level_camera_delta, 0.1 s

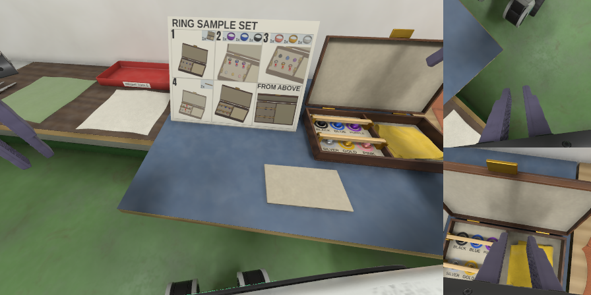R 507 152 398, -4 91 41, 99 8 -10, 32. L -310 212 170, 0 100 0, -66 0 -75, 20. Base. Head -7 49. Camera 374, 0 75 66, 100 0 0

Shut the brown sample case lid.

R482463540521502493500 L500500500 B500500500
